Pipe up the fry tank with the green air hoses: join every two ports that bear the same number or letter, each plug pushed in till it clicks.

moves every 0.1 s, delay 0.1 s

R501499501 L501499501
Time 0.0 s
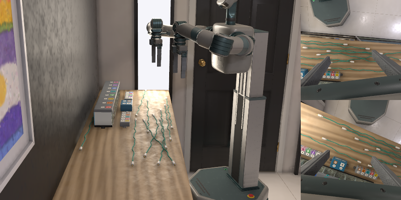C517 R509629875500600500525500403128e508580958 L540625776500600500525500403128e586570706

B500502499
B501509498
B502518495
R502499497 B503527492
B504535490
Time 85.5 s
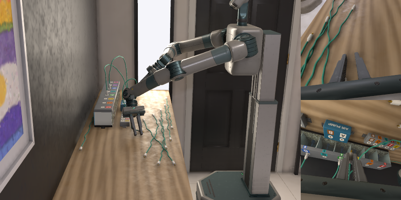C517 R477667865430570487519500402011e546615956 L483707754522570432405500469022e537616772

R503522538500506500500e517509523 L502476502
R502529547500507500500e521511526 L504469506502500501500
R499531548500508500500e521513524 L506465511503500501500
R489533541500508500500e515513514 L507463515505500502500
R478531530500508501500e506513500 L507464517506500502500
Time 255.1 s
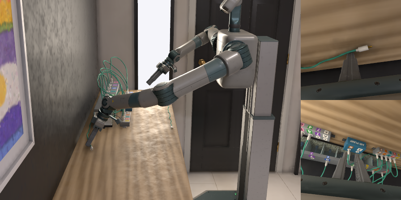C517 R495668897431570481527500404022e611584941 L417708717453588499501500400000e518623674

L541500502
L541500501
L540499501e513501478
L538497501e511499480
L530491501
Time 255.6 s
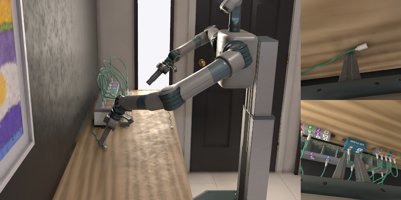C517 R495668897431570481527500404022e611584941 L433708718453588500501500400000e525624662

L520483501
L510468500
L505456500
L504452499
L505456500e496477493
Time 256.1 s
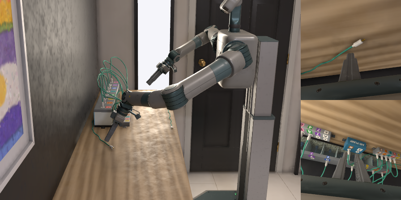C517 R494668897431570481527500404022e611584941 L441699719453588500501500400000e527621656

L504469499
L503483499
hold
hold
hold
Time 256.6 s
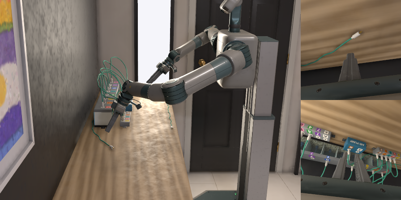C517 R495668897431570481527500404022e611584941 L442688719453588500501500400000e527614653

L501500499500502499522
L502501499500505498500
L502503499499511495500
L503505498499516492500
L504506498499520490500
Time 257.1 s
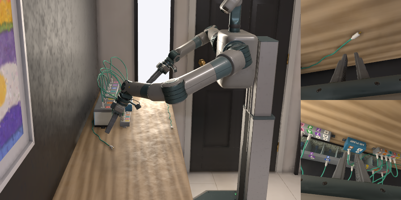C517 R495668897431570481527500404022e611584941 L443689719456590502494500400022e527614653

L505507497498521489500
L506508497497522489500
L506508497497523489500
L506507496496523489500
L506507495495523490500
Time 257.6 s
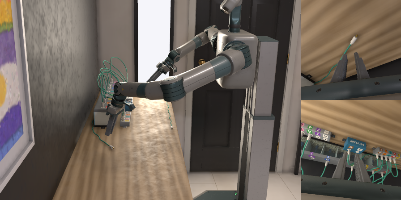C517 R495668897431570481527500404022e611584941 L444692718473596510465500406022e525611654

L506507495495523490500
L505507495494523490500e488495519
L505507494493523491500
L504506494492523491500
L505506494492522492500
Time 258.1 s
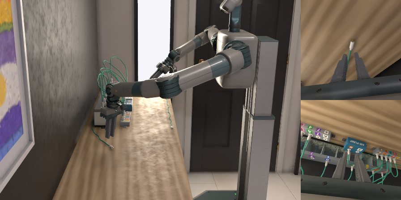C517 R494668897431570481527500404022e611584941 L446695716489599508437500423022e521610660

L504505494492521493500
L504505494494517494500
L503504495495512496500
L502502496497507498500
hold
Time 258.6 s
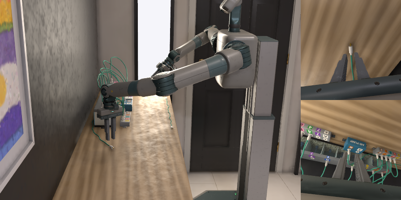C517 R494668897431570481527500404022e611584941 L447698714500600501420500441022e517609668

hold
hold
hold
L502505497500501500500
L504511495500502500500
L505520493500503500500
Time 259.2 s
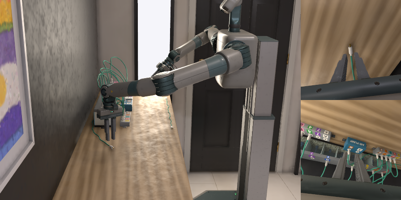C517 R495668897431570481527500404022e611584941 L447699714500600500418500443022e516609668

L505524492500504500500
L504523494
L503519496
L502514498
L501509499
